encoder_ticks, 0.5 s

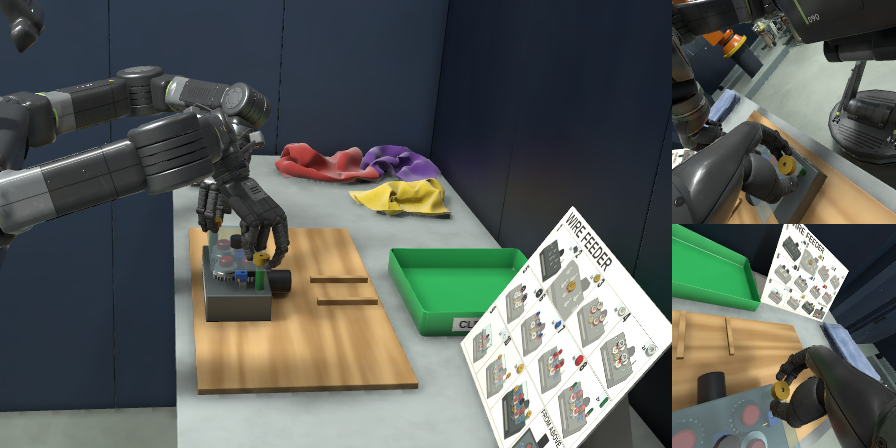R joints 122 12 -106 98 81 -98 125, 514 -46 122, 0 0 -100, 72 -69 0, 28, tips 15 25 125, 24 67 126, 6 68 126, -10 43 56, -22 41 51. L joints 104 43 -86 97 127 -79 -62, 445 115 121, 0 0 -100, 42 91 0, 27, tips 15 -26 125, 24 -68 126, 7 -67 125, -10 -43 55, -22 -41 51. Torso joints 185. Base. Camera 340 -1445 762, 19 91 -38, 98 -18 8
3440,2189,842,3163,2970,929,3468,28,15,25,125,24,67,126,6,68,126,-10,43,56,-22,41,51,3233,2540,1069,3150,3489,1151,1343,27,15,-26,125,24,-68,126,7,-67,125,-10,-43,55,-22,-41,51,185,0,0,2048

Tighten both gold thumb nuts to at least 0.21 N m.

3429,2383,862,3316,2845,1253,2954,34,15,22,124,24,72,126,6,71,126,-10,41,63,-21,40,57,3370,2663,932,3410,3147,1440,2140,35,15,-22,124,23,-71,125,7,-72,125,-10,-41,63,-22,-40,57,184,0,0,2048
